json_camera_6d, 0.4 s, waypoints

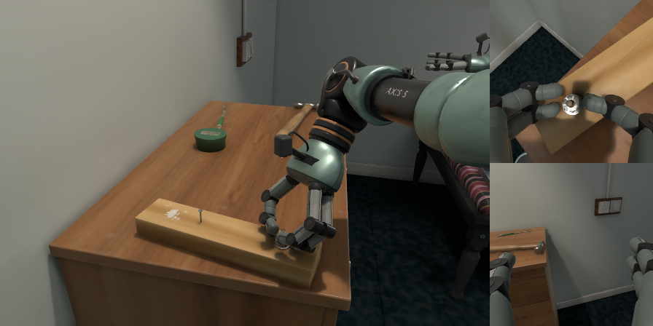R 560 -301 1083, -90 -14 42, 44 -40 80, 126, tips 0 -75 146, 12 74 147, -12 74 147. L 46 107 499, -46 89 -1, -49 -25 84, 22, tips 0 20 130, 12 -17 130, -12 -19 131. Camera 1311, 1 -90 -44
{"right": {"position": [0.560, -0.301, 1.083], "rotation": [-0.053, -0.906, -0.419, 0.441, -0.398, 0.805], "gripper": 0.126, "thumb": [0.000, -0.075, 0.146], "index": [0.012, 0.074, 0.147], "middle": [-0.012, 0.074, 0.147]}, "left": {"position": [0.046, 0.107, 0.499], "rotation": [-0.741, -0.384, -0.550, -0.493, -0.245, 0.835], "gripper": 0.022, "thumb": [0.000, 0.020, 0.130], "index": [0.012, -0.017, 0.130], "middle": [-0.012, -0.019, 0.131]}}

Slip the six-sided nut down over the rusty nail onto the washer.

{"right": {"position": [0.560, -0.301, 1.083], "rotation": [-0.053, -0.906, -0.419, 0.441, -0.398, 0.805], "gripper": 0.126, "thumb": [0.000, -0.075, 0.146], "index": [0.012, 0.074, 0.147], "middle": [-0.012, 0.074, 0.147]}, "left": {"position": [0.046, 0.105, 0.497], "rotation": [-0.741, -0.384, -0.550, -0.493, -0.245, 0.835], "gripper": 0.025, "thumb": [0.000, 0.022, 0.129], "index": [0.012, -0.020, 0.131], "middle": [-0.012, -0.020, 0.131]}}
